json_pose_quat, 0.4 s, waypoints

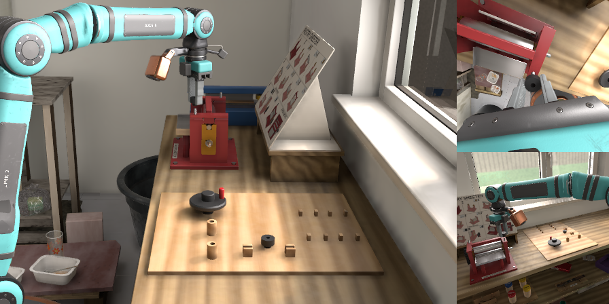R 321 643 994, 0 0 -100, 82 -57 0, 29. Base. Camera 994 -902 1459, -32 88 -35, 94 35 2
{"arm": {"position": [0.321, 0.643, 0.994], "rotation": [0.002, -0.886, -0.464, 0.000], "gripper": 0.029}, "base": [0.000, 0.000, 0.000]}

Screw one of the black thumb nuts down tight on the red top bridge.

{"arm": {"position": [0.322, 0.644, 0.981], "gripper": 0.000}, "base": [0.000, 0.001, 0.000]}
